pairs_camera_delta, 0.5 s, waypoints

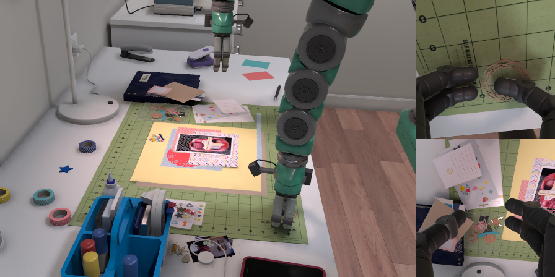R 32 -214 1316, -4 85 52, 5 52 -85, 45, tips 0 -31 146, 12 30 146, -12 31 147. L 158 172 990, -4 87 49, 27 -46 85, 16, tips 0 17 129, 12 -16 130, -12 -16 130. Camera 1377, 4 -87 -49

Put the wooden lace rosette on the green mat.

R: position x=+0 y=+0 z=+0 grip=+1 thumb thumb_x=+0 thumb_y=+0 thumb_z=+0 index index_x=+0 index_y=+1 index_z=+0 middle middle_x=+0 middle_y=+0 middle_z=+0 | L: position x=+0 y=+2 z=+1 grip=-11 thumb thumb_x=+0 thumb_y=-6 thumb_z=+1 index index_x=+0 index_y=+6 index_z=+1 middle middle_x=+0 middle_y=+6 middle_z=+1
